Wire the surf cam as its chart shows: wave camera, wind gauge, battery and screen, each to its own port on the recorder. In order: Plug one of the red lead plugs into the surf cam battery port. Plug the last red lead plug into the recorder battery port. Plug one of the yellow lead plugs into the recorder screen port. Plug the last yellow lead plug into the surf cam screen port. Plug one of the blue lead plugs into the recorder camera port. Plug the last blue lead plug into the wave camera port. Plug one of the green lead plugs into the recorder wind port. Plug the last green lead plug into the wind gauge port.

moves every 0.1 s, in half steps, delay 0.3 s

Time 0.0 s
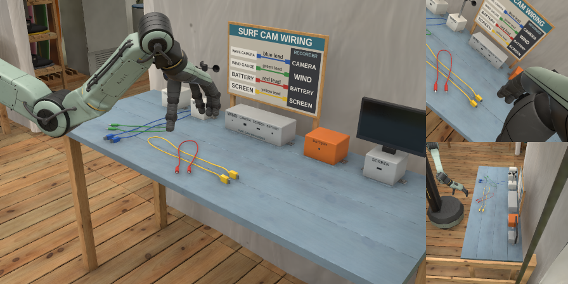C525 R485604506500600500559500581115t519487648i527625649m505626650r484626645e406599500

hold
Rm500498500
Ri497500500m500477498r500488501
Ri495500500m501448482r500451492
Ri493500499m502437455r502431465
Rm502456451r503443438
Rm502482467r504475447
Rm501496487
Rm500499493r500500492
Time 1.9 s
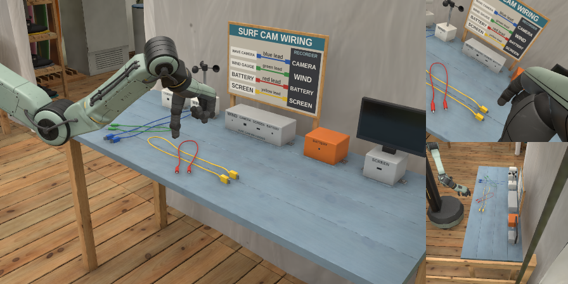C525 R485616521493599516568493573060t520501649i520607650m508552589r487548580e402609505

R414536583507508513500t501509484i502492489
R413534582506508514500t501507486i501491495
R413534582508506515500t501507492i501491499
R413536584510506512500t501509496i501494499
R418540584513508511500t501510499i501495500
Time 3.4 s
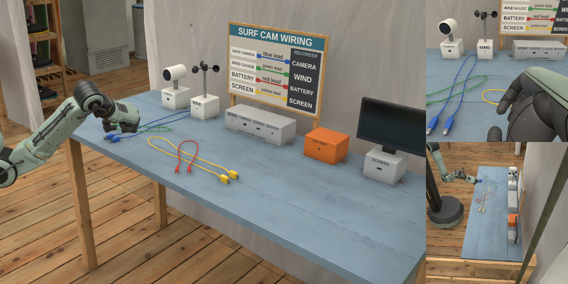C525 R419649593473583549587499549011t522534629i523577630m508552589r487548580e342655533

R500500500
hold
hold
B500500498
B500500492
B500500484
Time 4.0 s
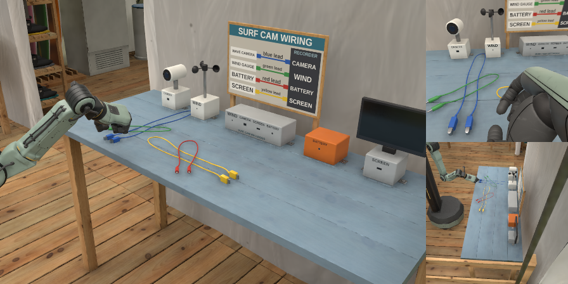C525 R413652599472581552588500548010t522536628i524577630m508552590r487548580e335657533

B500500476
B500500469
B500500463
R501500498 B500500457
B500500451
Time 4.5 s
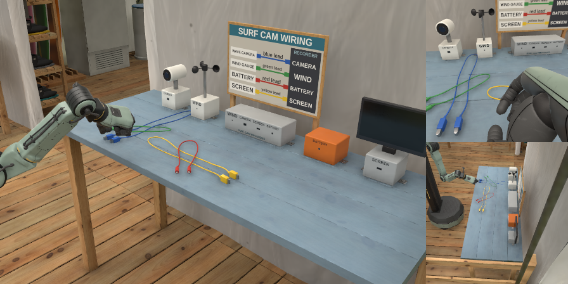C525 R417652593475581553590500543010t522536628i524577630m508552590r487548580e336657532

B500500445
B500500442
B500500439
B500500436
B500500434
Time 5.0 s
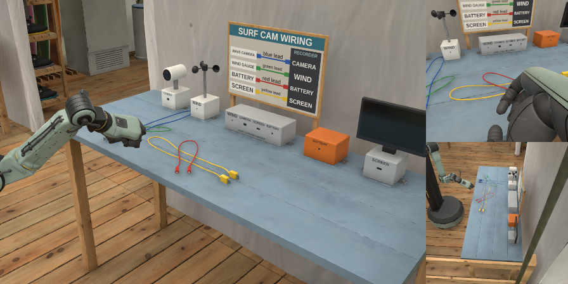C525 R430652571485581557597500525010t522536628i524577630m508552590r487548580e339657526

B500500434
B500500434
B500500435
B500500437
B500500441
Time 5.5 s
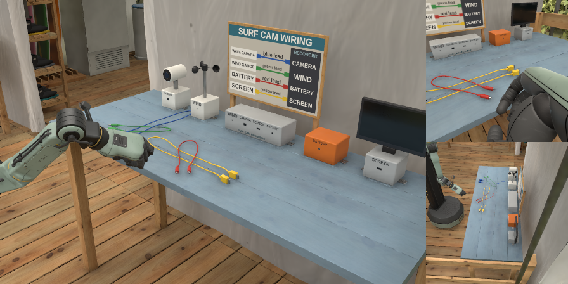C525 R441652538500581559600500501010t522536628i524577630m508552590r487548580e342657518

B500500445
B500500449
B500500454
B500500460
B500500467
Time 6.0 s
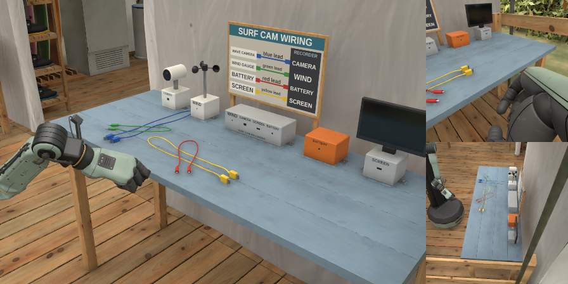C525 R443652507513581557598500478010t522536628i524577630m508552590r487548580e342657509

B500500474
B500500482
R501500503 B500500490
B501500498
B506500508
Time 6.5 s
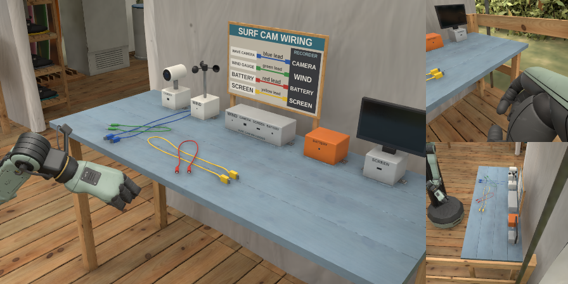C525 R441652489521581555594500465010t522536628i524577630m508552590r487548580e341657504

B514500520
B523501532
R505502503 B530501543
B536502549
R501500503 B540502555
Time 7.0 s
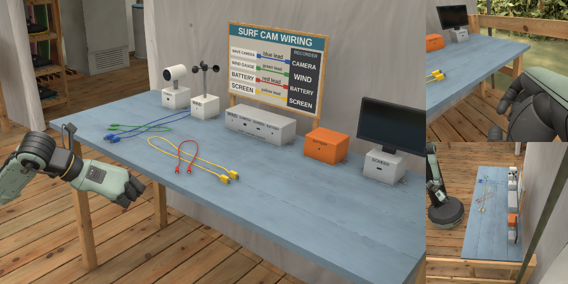C525 R446652493519581556595500468010t522536628i524577630m508552590r487548580e344657505

B542502558
R499500502 B543502559
B541502557
B537502552
B532502544
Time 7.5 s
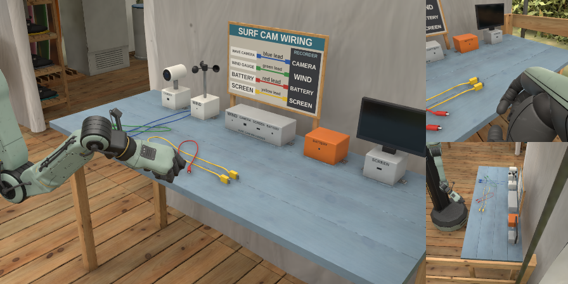C525 R468652526507581558599500488010t522536628i524577630m508552590r487548580e365657516

B525501534
B517501521
R497498496 B508500511
R498498495
hold
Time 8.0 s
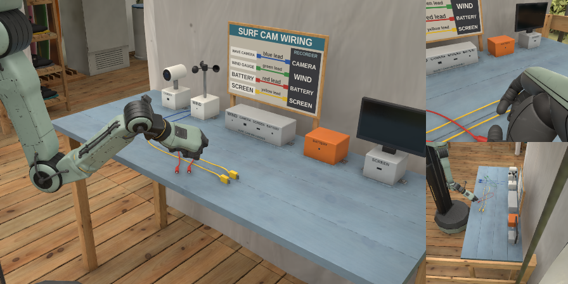C525 R481652556497581558600500505010t522536628i524577630m508552590r487548580e382657530

hold
hold
R493514505497500501500
R483528507496500500500
R472542511494502499500
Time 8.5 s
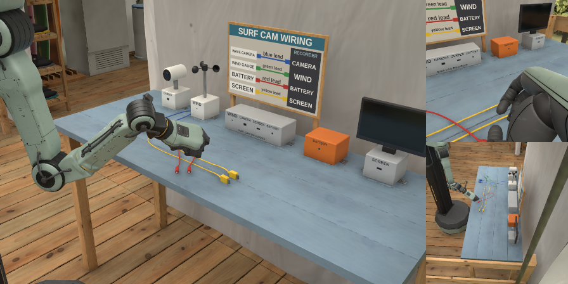C525 R481652558497581559600500506010t522536628i524577630m508552590r487548580e384657531

R465554516491502500500
R464560518489502499500
R468558515489502499500
R478552513
R488542512
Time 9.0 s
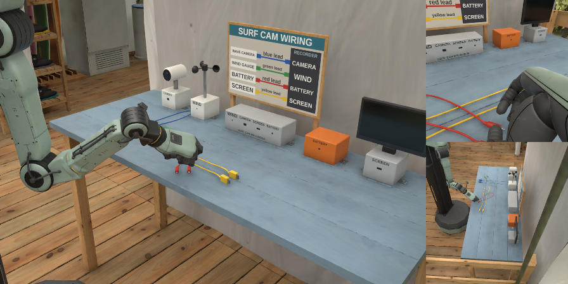C525 R475663560497584554600500505010t522536628i524577630m508552590r487548580e374658533

R495528506498500499500
R499514502
R500508500
hold
Ri499500501
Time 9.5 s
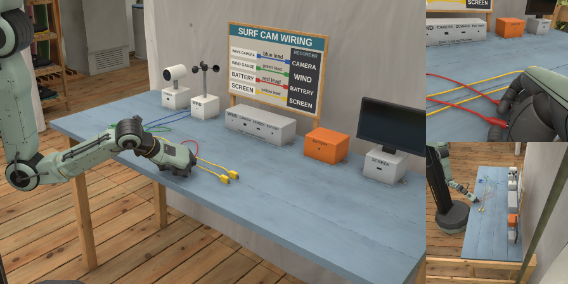C525 R471674563498587550600499504010t522536628i524577630m508552590r487548580e362658535

Rt500501500i499499501
Rt500505500i500496501
Ri500496500
Ri500496500
Ri500496500
Rt500501500i500496501
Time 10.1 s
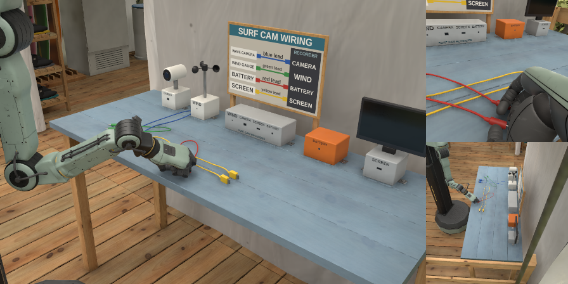C525 R471674563499587550600498504007t522537628i524575630m508552590r487548580e362658535

Rt500502500i500496501
Rt500504500i501496501
Rt500504500i501495500
Rt500501499i500498498m500500499r500500499
Rt501505497i501494496m500500497r500500497
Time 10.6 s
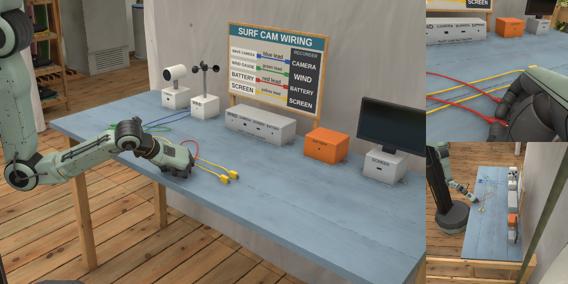C525 R471675563499587550600499504000t522541629i524568631m508552590r487548580e362658535

Rt501510494i502491493m500499496r500500496
Ri502490494m500500496r500500496
Rt501512495i502489494m500500496r500500496
Rt501510496i502490495m500500496r500500497
Rt501507497i501493497m500500496r500500497
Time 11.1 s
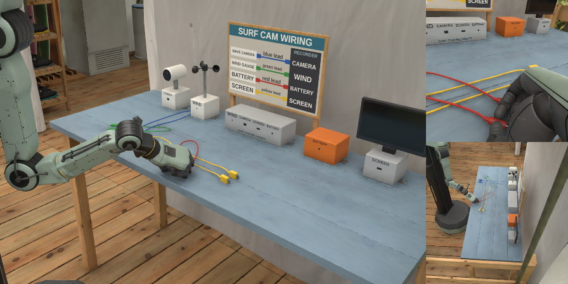C525 R471675563498587550600500504000t522542629i525567631m508552587r487548577e362658535

Rt500505498i500494497m500500496r500501497
R500498500t500505497m500500496r500501497
R500490500m500500496r500501497
R502478501m500501497r500501497
R508466506502496501500
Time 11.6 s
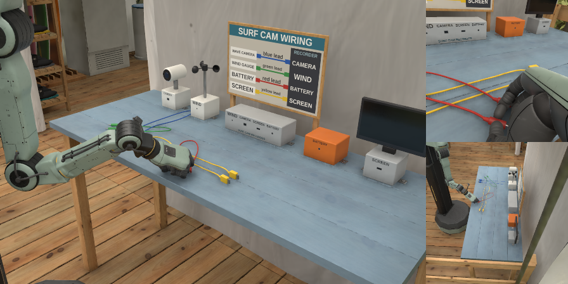C525 R471674563498587550600500504000t522542629i525567632m508552581r487549572e362658535

R517458515504488502500m500502499r499502499
R534462530508476502500
R547472541513468502500t501506497i501494496
R533484528510478503500t501507497i501493496
R511494510t501508496i502492495
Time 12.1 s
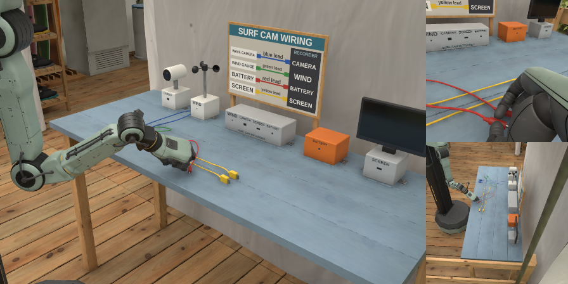C525 R473667565496586551600500508000t522542629i524567632m508554576r487551568e368658534

Rt501509496i502491495
R497500501501500498500
hold
Rt501505498i501494497r500500499
hold
